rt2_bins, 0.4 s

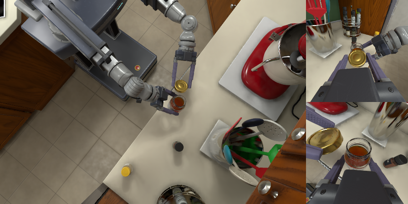R 655 -151 1006, 70 29 -65, 50 -85 16, 69. L 620 -81 1077, 48 -81 -35, -83 -54 13, 58. Camera 650 -319 1887, -10 13 -99, 80 60 0

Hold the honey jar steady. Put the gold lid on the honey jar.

0 128 128 128 128 128 128 67 131 123 127 128 128 128 101
